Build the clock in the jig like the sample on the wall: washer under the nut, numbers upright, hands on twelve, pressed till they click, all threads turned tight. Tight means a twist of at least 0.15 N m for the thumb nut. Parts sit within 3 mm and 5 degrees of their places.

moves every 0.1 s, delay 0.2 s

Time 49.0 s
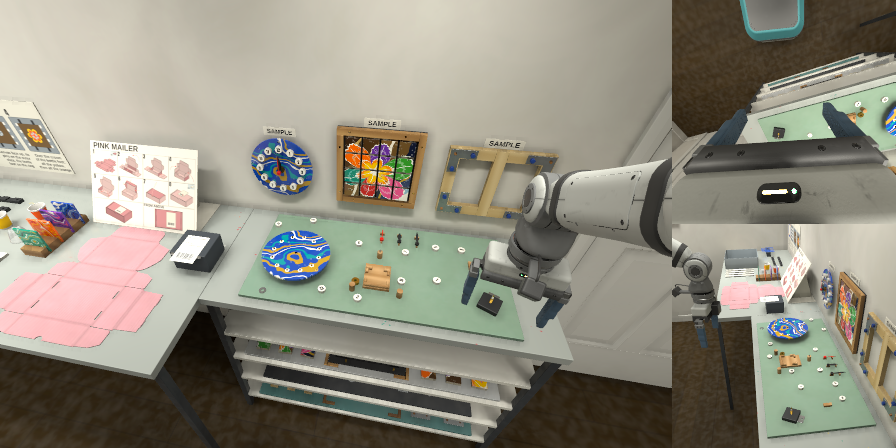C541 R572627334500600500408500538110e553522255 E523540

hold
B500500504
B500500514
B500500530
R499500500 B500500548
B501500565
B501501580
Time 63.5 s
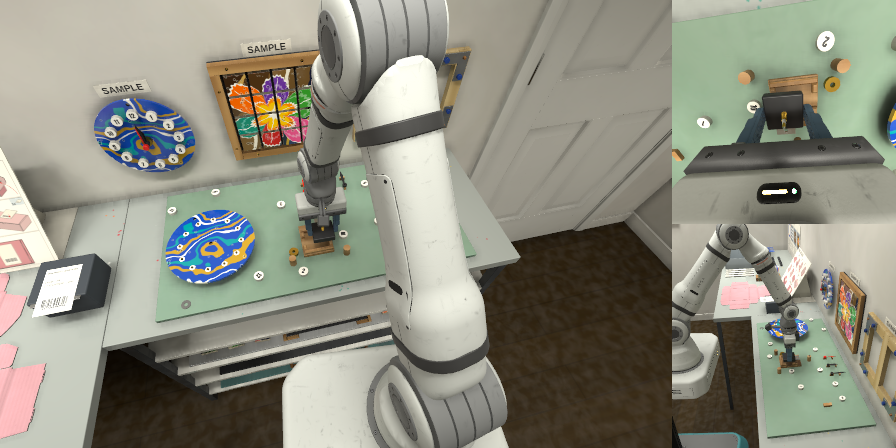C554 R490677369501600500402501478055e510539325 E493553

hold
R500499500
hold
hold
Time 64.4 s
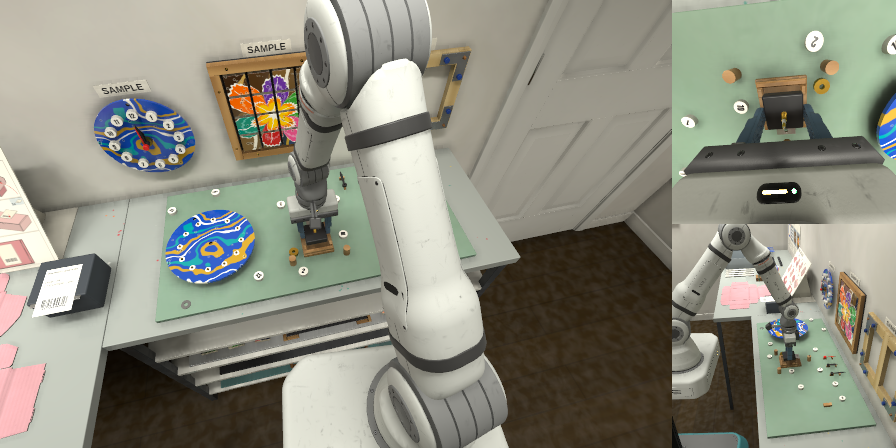C554 R488679369500600500403500477055e509540327 E493553

R500509500
R499506502
hold
hold
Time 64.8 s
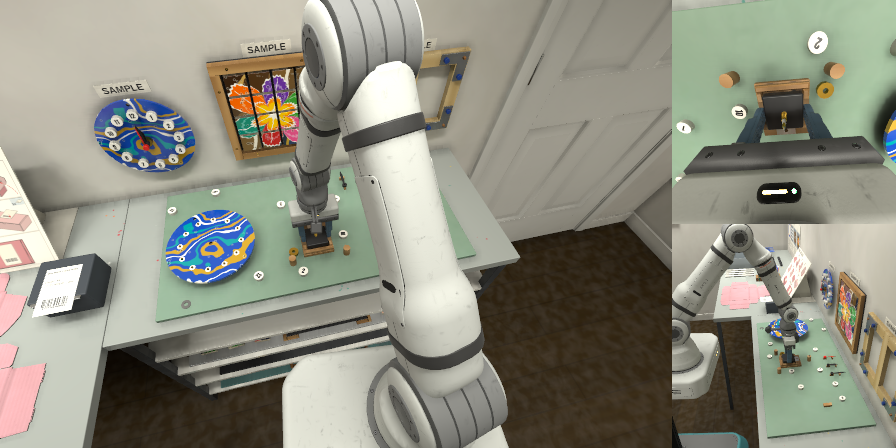C554 R488683369500600500403500477055e507542329 E493553

R499500502501500500510
R499500502501500500509
hold
hold
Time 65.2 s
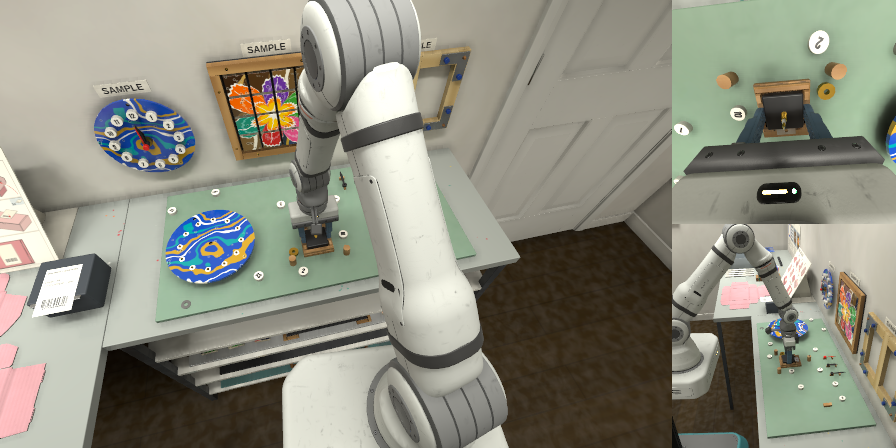C554 R488683369500600500403500477055e507543329 E493553

hold
hold
hold
hold
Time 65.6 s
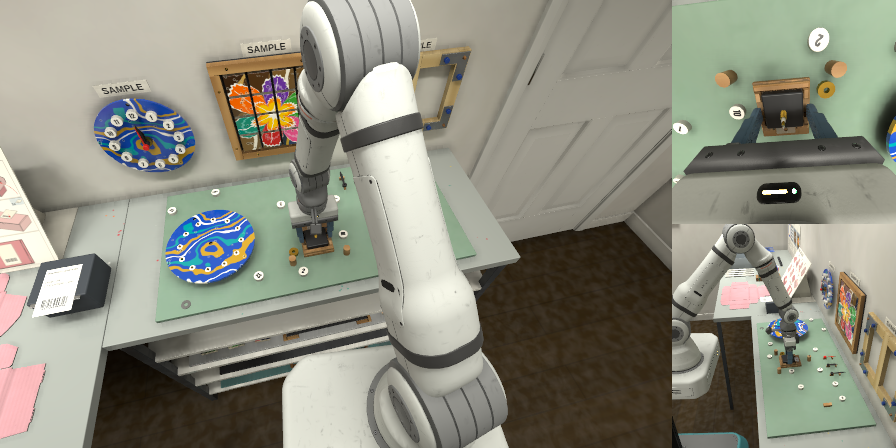C554 R488683369500600500403500477064e507543329 E493553

R500491499
R500481499
R498467498500496500500
R494462496499490500465
R485472491499478500500
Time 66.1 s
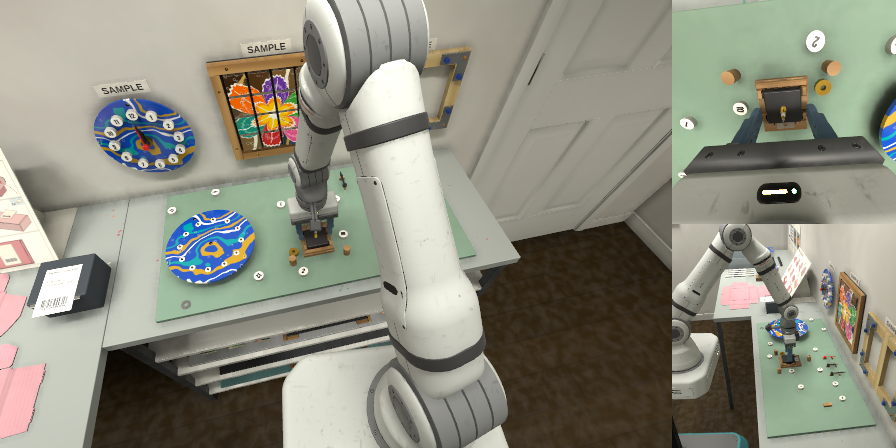C554 R488676369500600500403500475064e509538324 E493553

R478488487500468500500
R474498485500462500500
R474502485500462500500
R479512487500468500500
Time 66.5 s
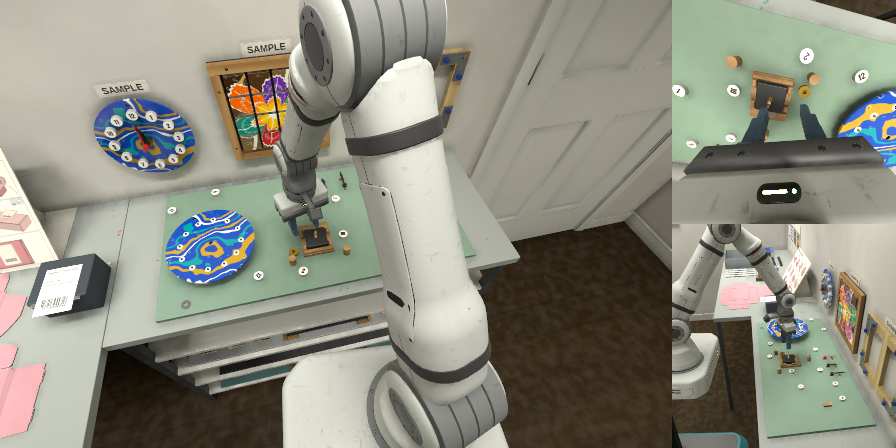C554 R480669364500600500421500439036e508534317 E493553

R484523491500476500500
R491527495499487500500
R497522499
R500512500
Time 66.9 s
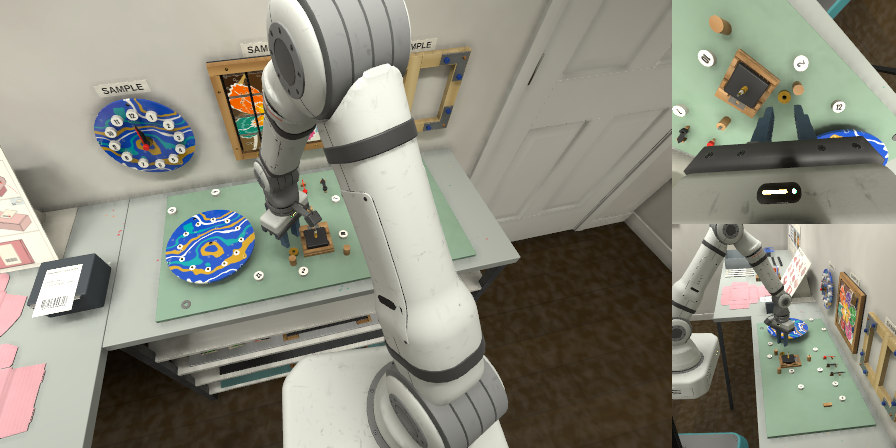C554 R473676360500600500448500415029e501538319 E493553

hold
R500500500
hold
R500501500
R500505500
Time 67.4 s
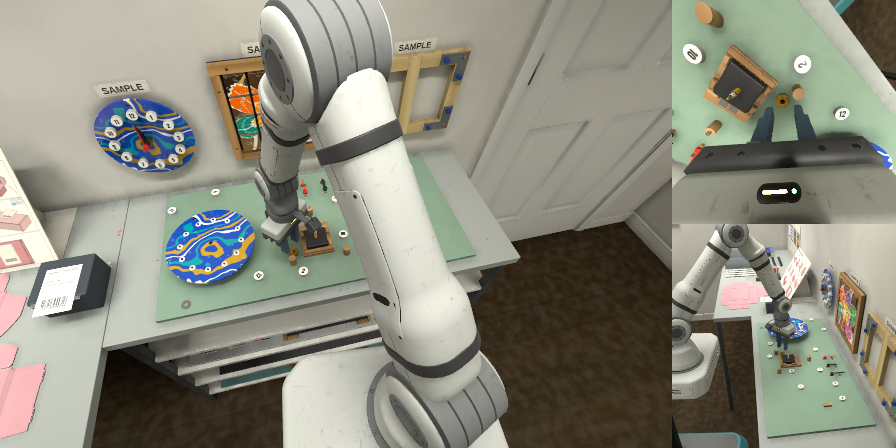C554 R473679360500600500448500415029e500540321 E493553

R500510501
R500514501
R500514501
R500513500
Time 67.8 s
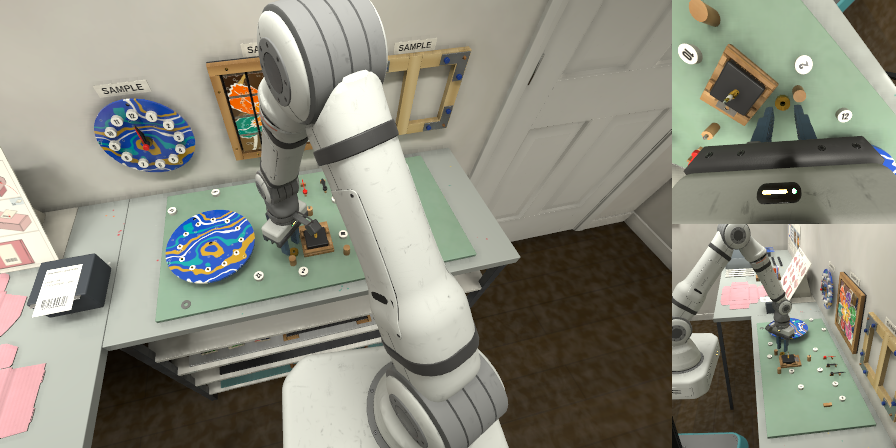C554 R473683360500600500448500415029e498543324 E493553

R500512500
R500508500
R500503500
hold
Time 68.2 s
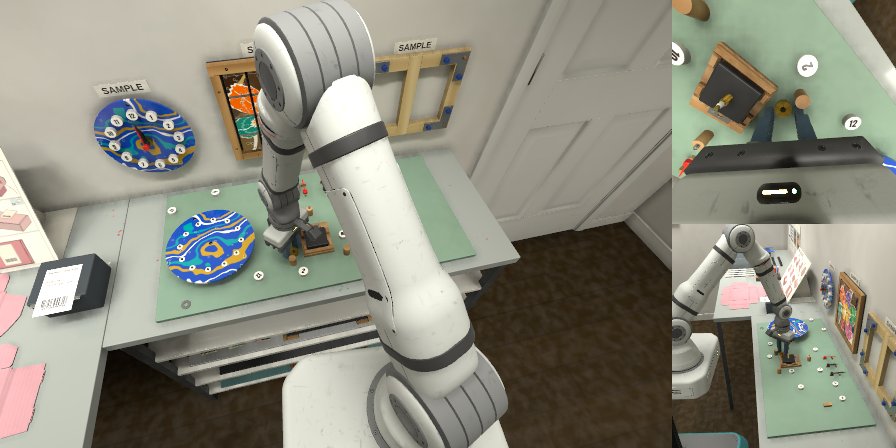C554 R473688360500600500448500415029e496546326 E493553

R500499500501500500471
hold
hold
hold
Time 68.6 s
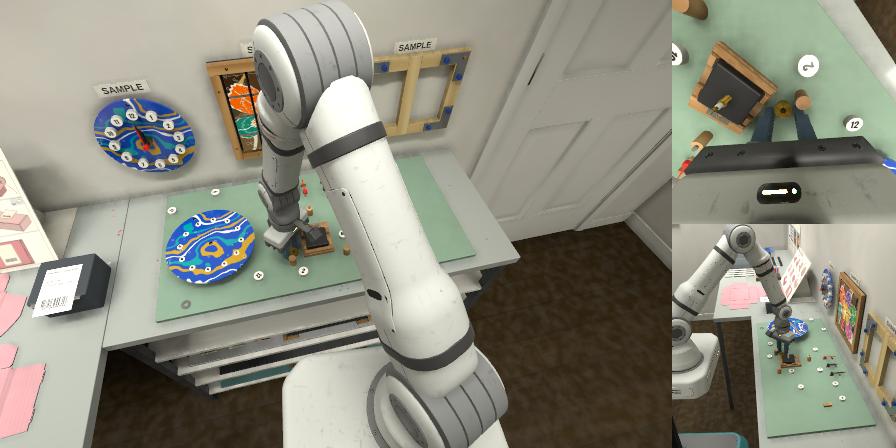C554 R473688360500600500448501415029e496546326 E493553

hold
hold
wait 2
R500490500
R500479499
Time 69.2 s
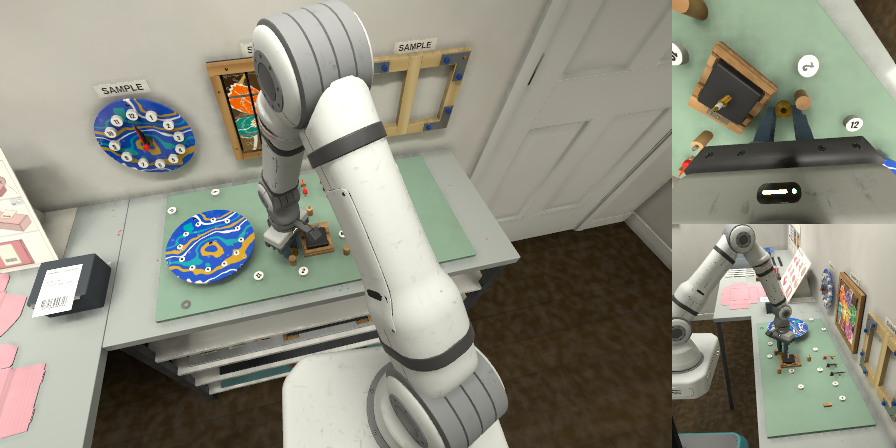C554 R473688361500600501448501415024e496546326 E493553

R498466492
R494461483
R487471466
R482491454
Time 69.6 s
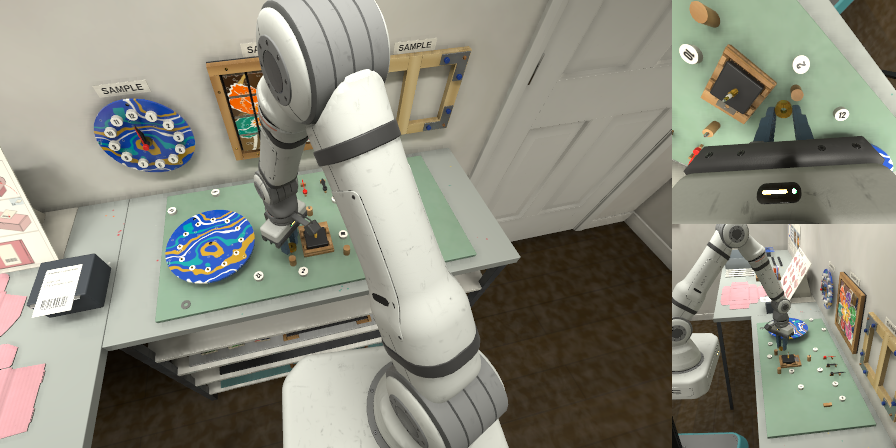C554 R472676357500600501448501415024e500537318 E493553

R482514457
R487530469
R494533484
R498527494
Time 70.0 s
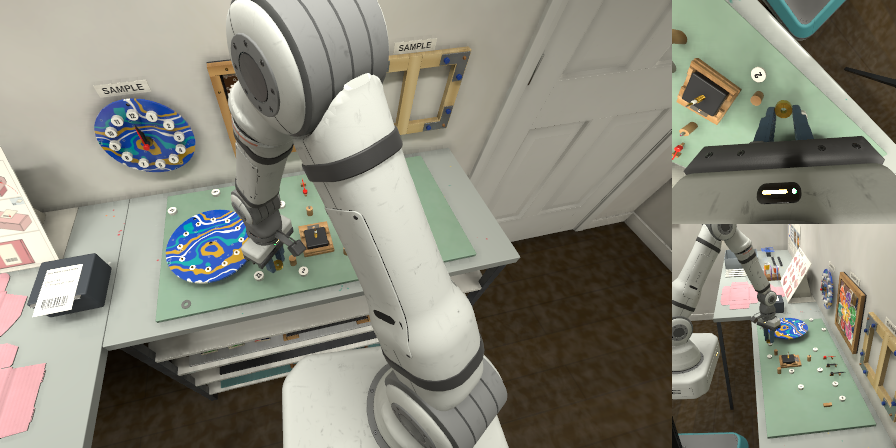C554 R465679341501600501448501415024e494537311 E493553

R500518499
R500512500
R500506500
R500502500
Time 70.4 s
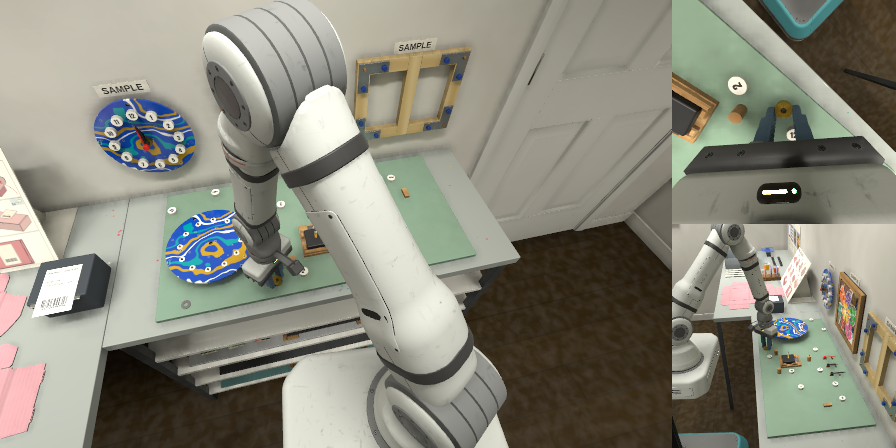C554 R465688340500600500448501415024e489542315 E493553

hold
hold
R500501500500500500510
R500501500500500500509
hold
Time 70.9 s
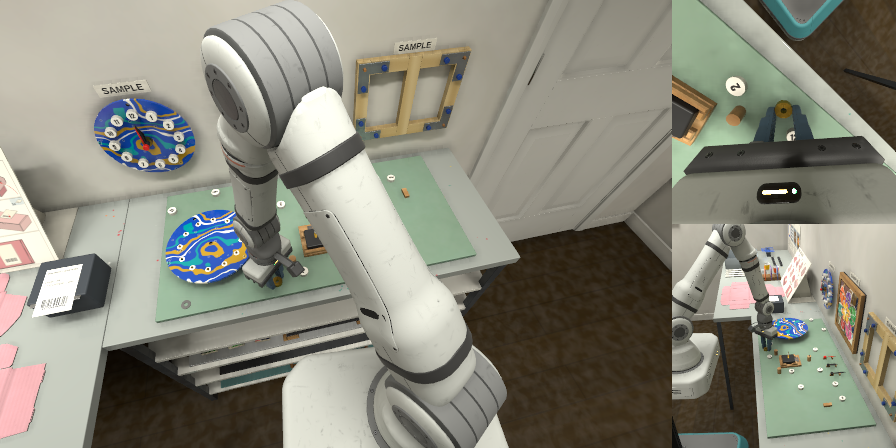C554 R465688340500600500448501415024e489542316 E493553

hold
hold
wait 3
R500491500
R503482501500502500500
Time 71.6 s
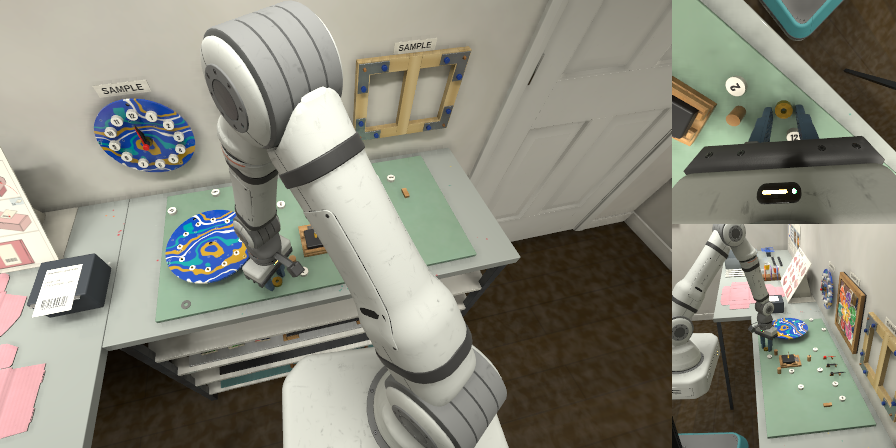C554 R465688340500600500448501415032e489542316 E493553

R513476504500509500500
R523478507500517500500
R531486510500523500500
R533494511499525500500
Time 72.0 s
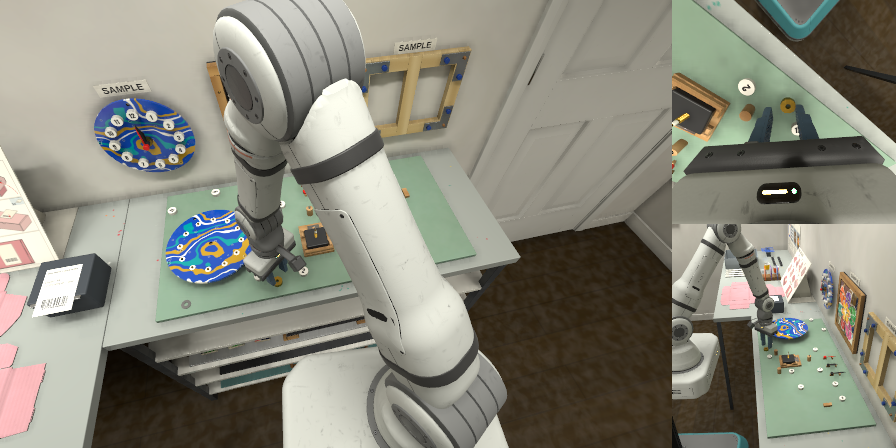C554 R470680341500600500438500422033e496536312 E493553

R527499509499521500500
R519500506500515500500
R509500503
R503500501
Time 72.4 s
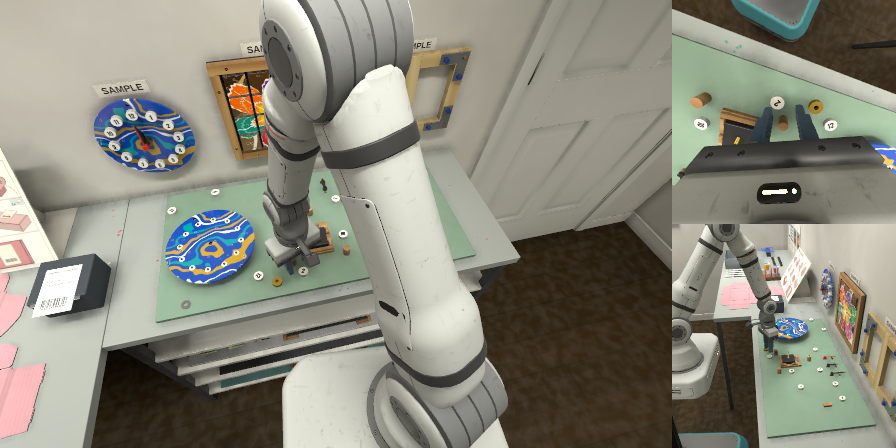C554 R481678345500600499417500444033e503534314 E493553

R500500501500500500500
R500500500
hold
R500501500
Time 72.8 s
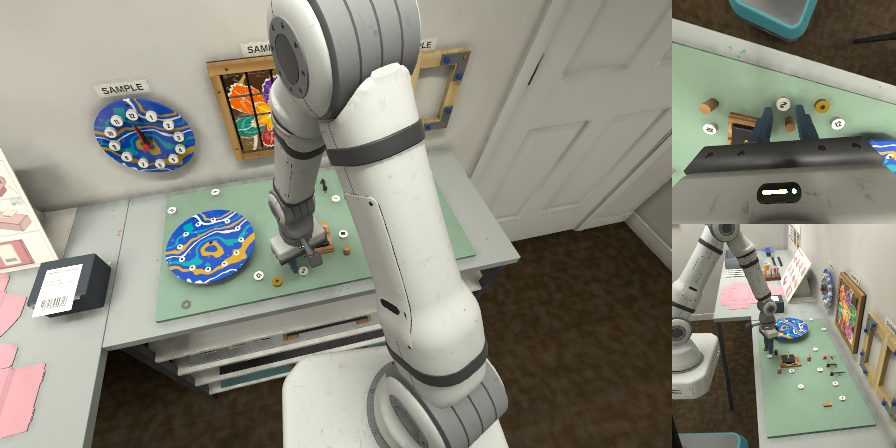C554 R481678345500600500416500445033e503534315 E493553

R500509501
R500518501
R500522501
R500520501
R500512500
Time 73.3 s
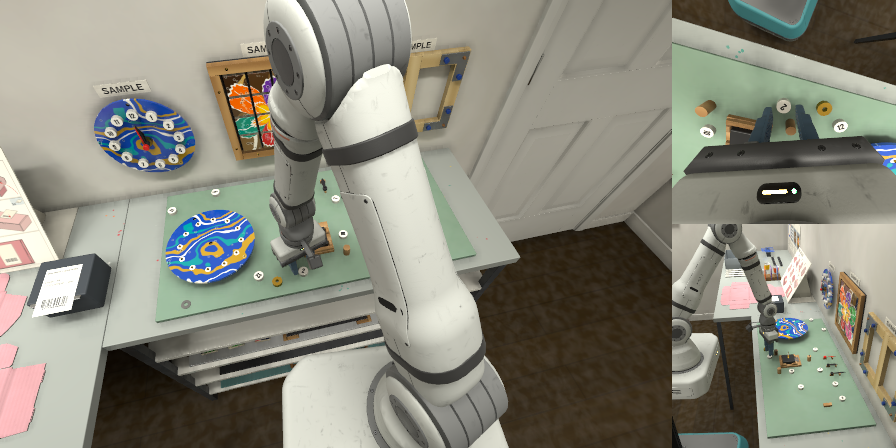C554 R481683346500600500416500445033e500538319 E493553

hold
hold
R500499500500501500467
hold
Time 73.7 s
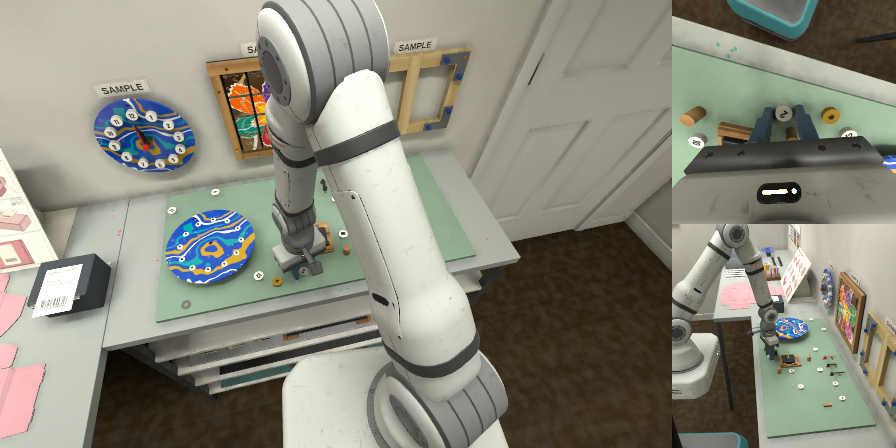C554 R481688346500600500416500445033e499541321 E493553

hold
hold
hold
hold
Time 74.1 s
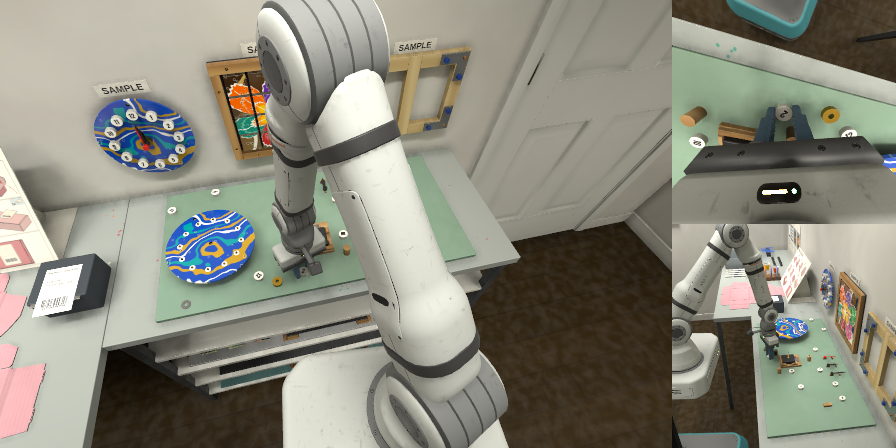C554 R481687346500600500416500446023e499540321 E493553

R500489499
R498477501500499500500
R490465507501494500500
R478462514500489500500
R462473524500483499500
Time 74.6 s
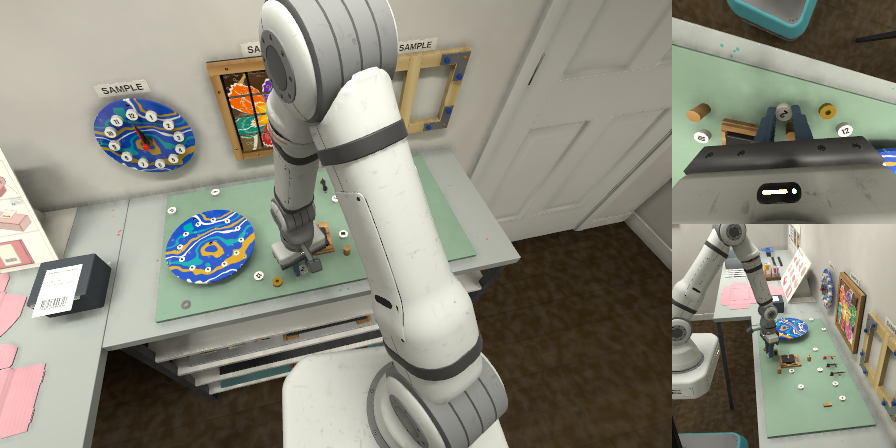C554 R481681346500600500417500445023e502536316 E493553

R451489531500477499500
R446499535500474500500
R446500536500474501500
R446499535500475501500
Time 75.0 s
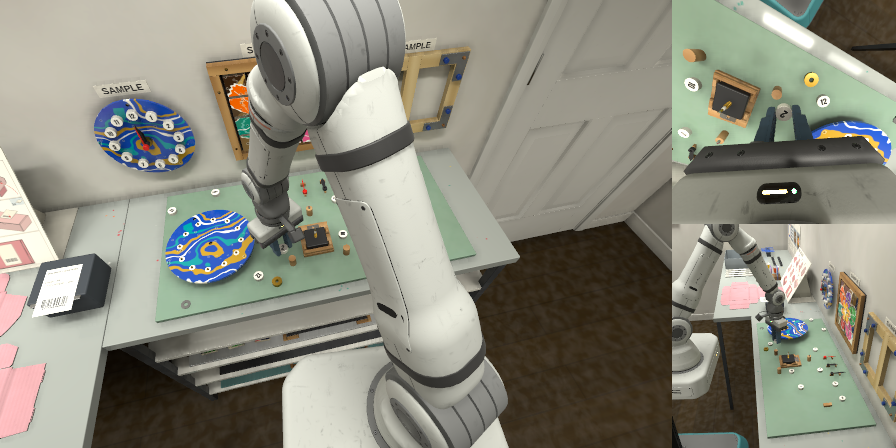C554 R464672356501600500435501424023e496538316 E493553

R446500535500475500500
R449501533500476500500
R454501529501478500500
R467504521501485501500
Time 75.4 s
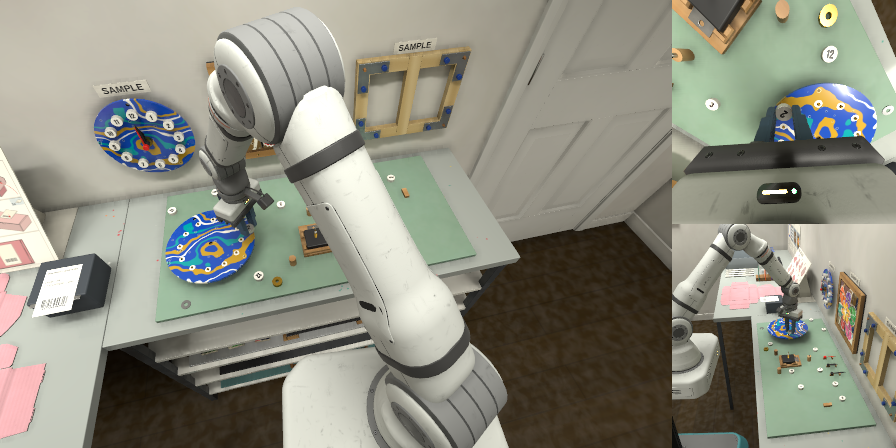C554 R442672371501600499466500406023e485550323 E493553

R481508513500491501500
R493507506500496501500
hold
hold
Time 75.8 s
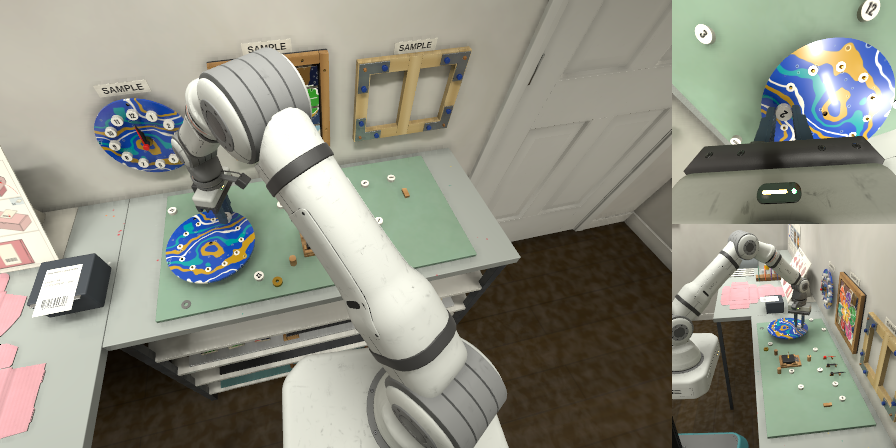C554 R429675379500600500486500401023e480558327 E493553

hold
R499502501
R498504502
R498506502500501500500
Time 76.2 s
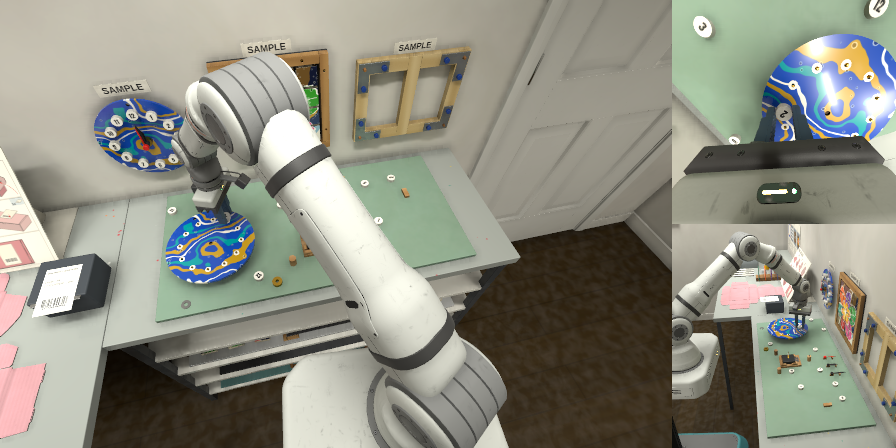C554 R429675379500600500486500401023e480558327 E493553

R499507501
R500507500
R500506499
hold
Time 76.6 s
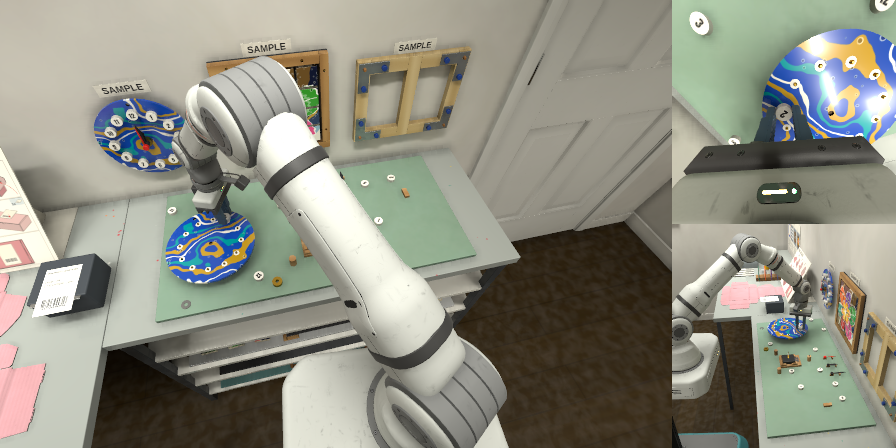C554 R428678379500600500485500401023e479560328 E493553

hold
hold
R501500500500500500510
R501500500500500500506
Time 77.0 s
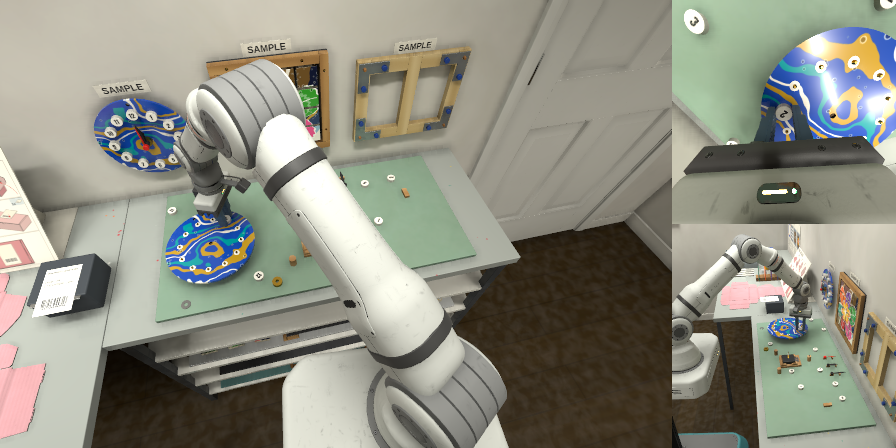C554 R428679379500600500485500401023e479560328 E493553

hold
hold
hold
hold
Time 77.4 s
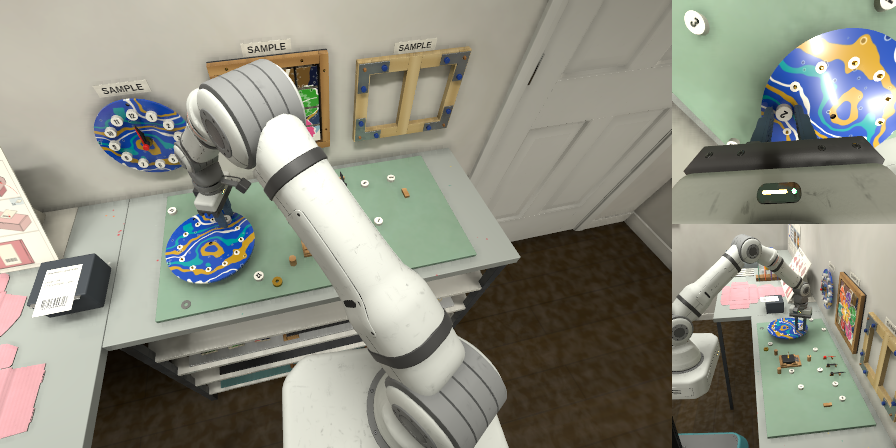C554 R429679379500600500485500401029e479560328 E493553

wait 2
R500491500
R503481500
R516475498500502500500
R532476497500504500505
R546484496500506500500
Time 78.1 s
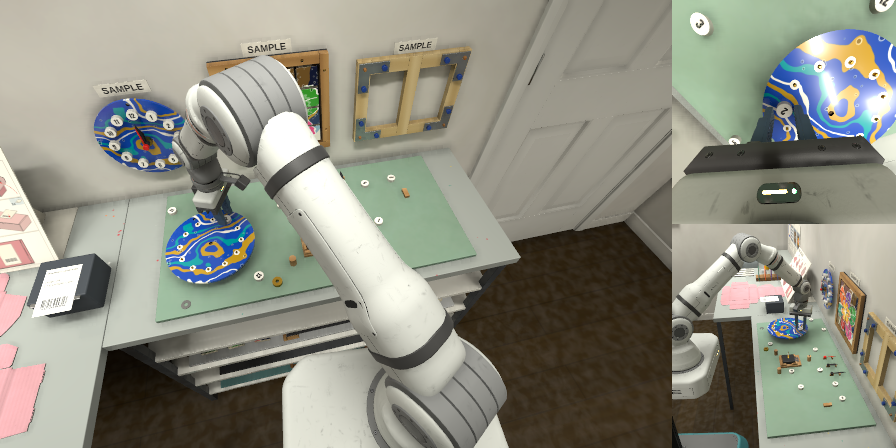C554 R430674379500600500485500401029e482556326 E493553

R555494496500507500500
R558500495500508499500
R559500495500508499500
R559500495500508500500
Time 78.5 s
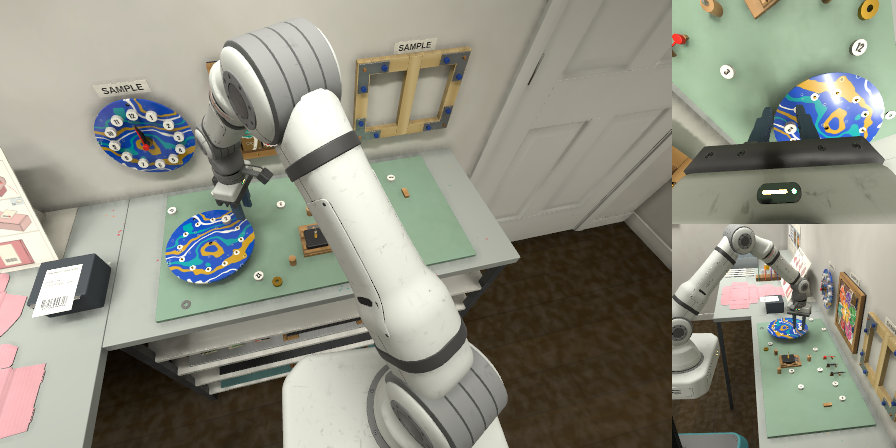C554 R449669378500600500476500403034e493546324 E493553

R559500495500508500500
R558500495500507500500
R558500495500507499500
R558499495500508499500
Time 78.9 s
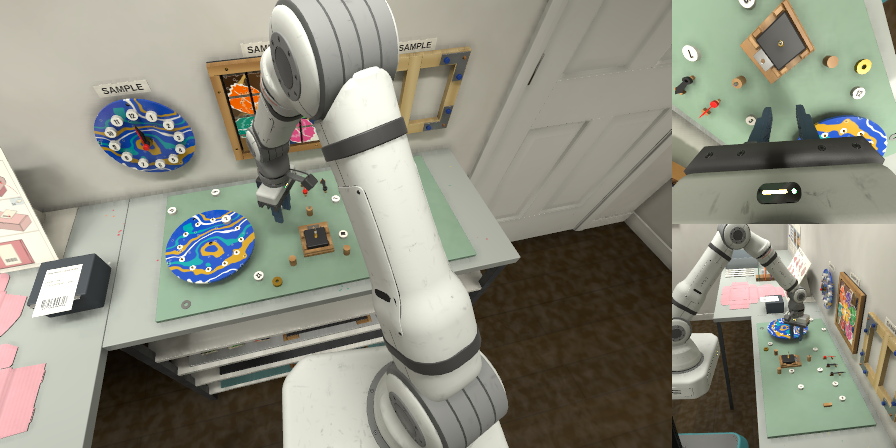C554 R474669376500600500465500406034e506539323 E493553

R557501495500508499500
R551509496499507500500
R542518497500505500500
R525523498500503499500
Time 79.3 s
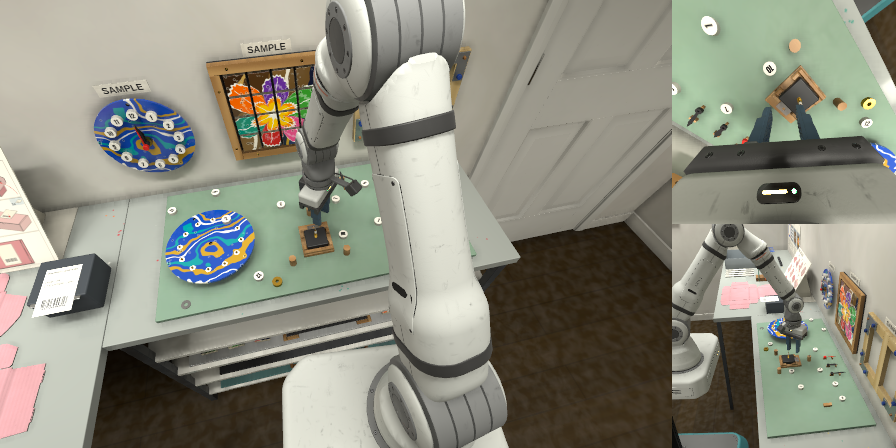C554 R497669374500600501455500411034e517535323 E493553

R509521499
R501513500
R500505501500500500500
hold
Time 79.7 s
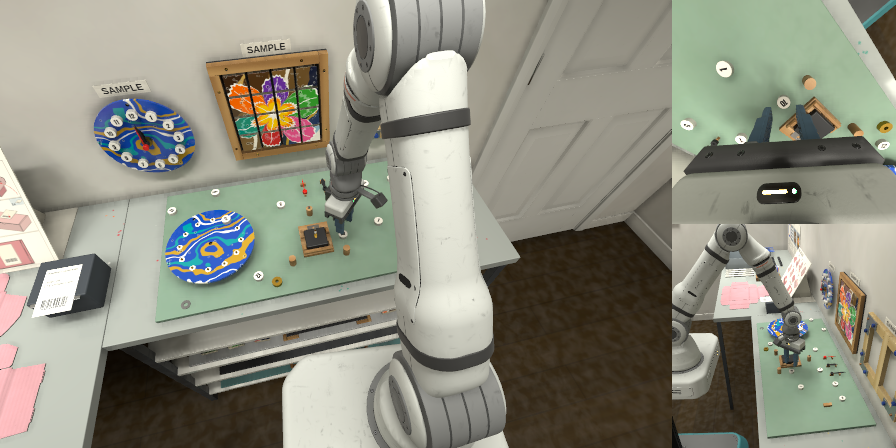C554 R506678374500600500452500412034e519539328 E493553

hold
R499508500500497500500
R498517500500494500500
R498523501500494500500
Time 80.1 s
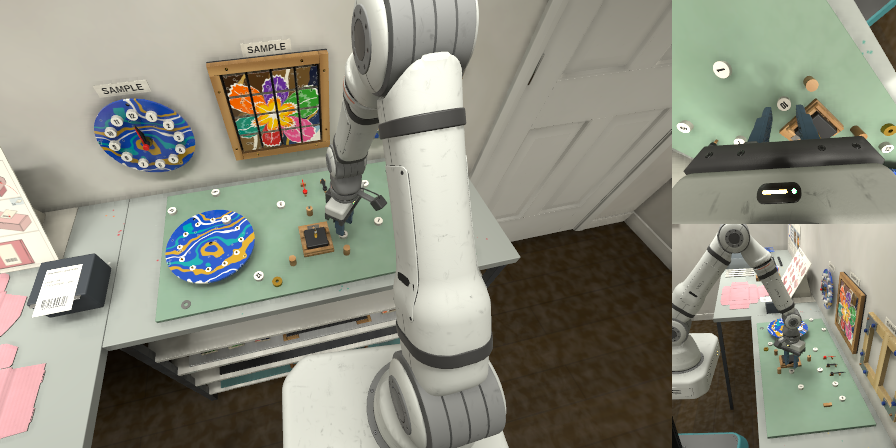C554 R506679374500600500452500412034e519540329 E493553

R499521501
R500513500
hold
hold
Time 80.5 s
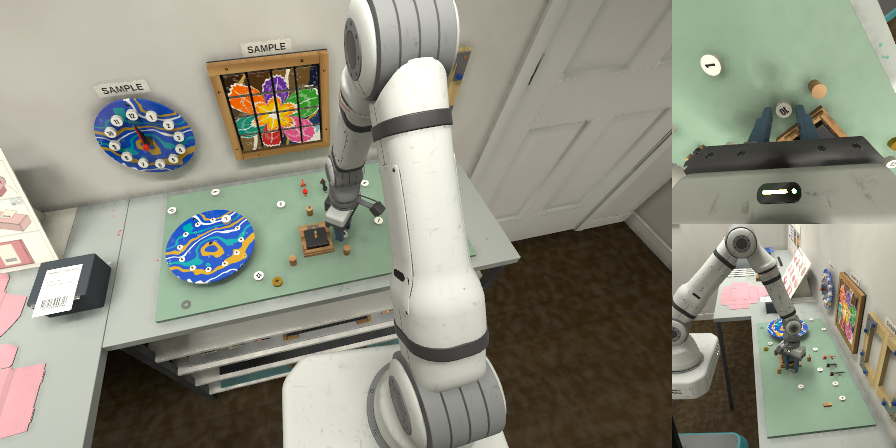C554 R506687374500600500458500409034e517545335 E493553

R500499500500500500466
hold
hold
hold
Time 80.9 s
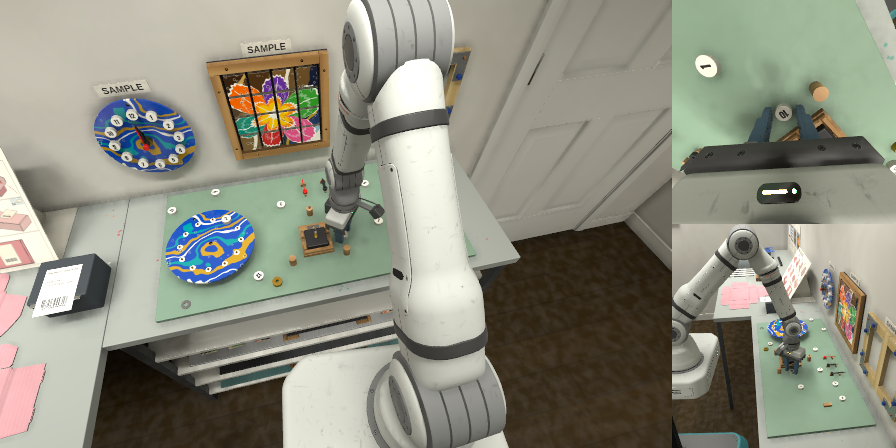C554 R506687374500600500458500409026e517545335 E493553

hold
hold
R500490499
R499478499
R495462499500501500500
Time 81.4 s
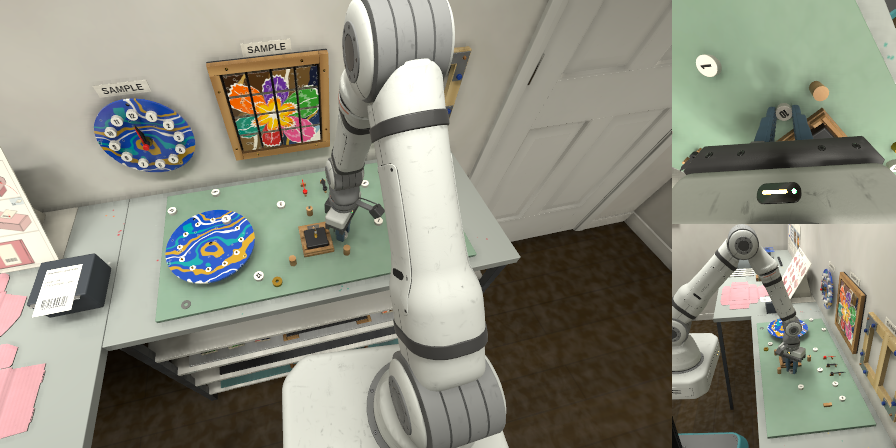C554 R506687374500600500458500409022e518544334 E493553

R488455498500503500500
R470462496500508500500
R452477493500513500500
R441491492500515500500
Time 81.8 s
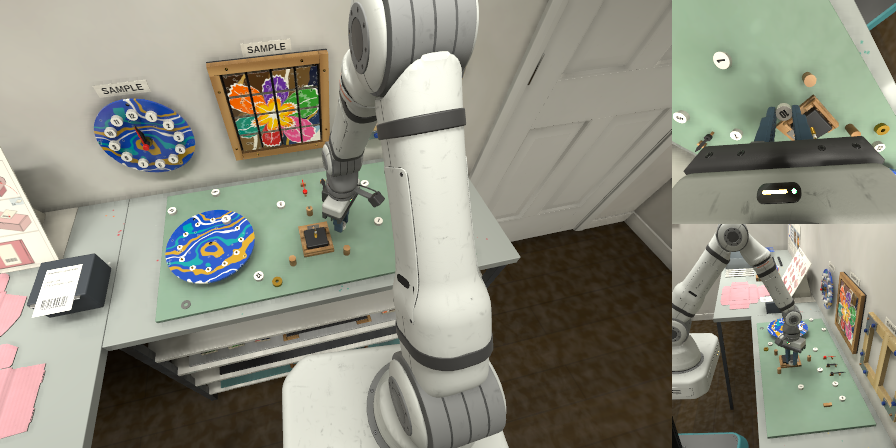C554 R502672374500600501455500411022e517535323 E493553

R438498492500516500500
R438500491500517501500
R438500491500517501500
R438500491500516501500
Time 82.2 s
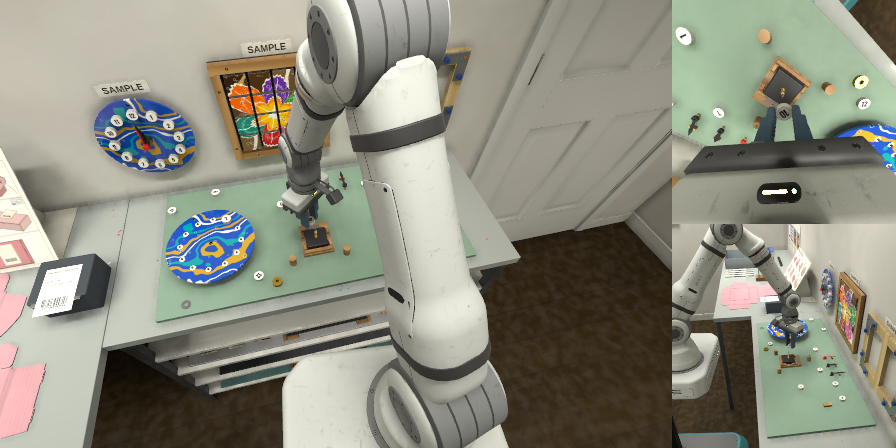C554 R478668370501600501436501423022e505536319 E493553

R438501491500516501500
R438501491500517501500
R438500492500517501500
R438499491500516501500
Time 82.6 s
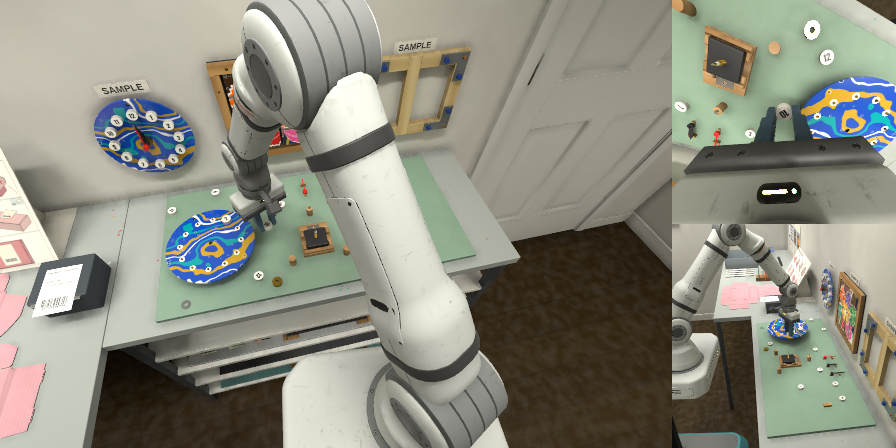C554 R453668366501600501420501440022e492542318 E493553

R438500491500516501500
R438500491500516500500
R439501492500516500500
R443505492500515501500
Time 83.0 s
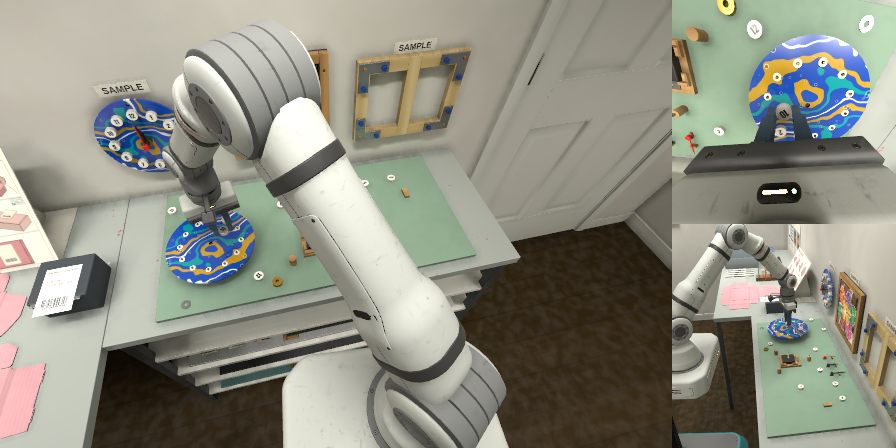C554 R427668362501600500408501461022e479550316 E493553

R451510493500514501500
R469516496500509501500
R487520498
R498514500
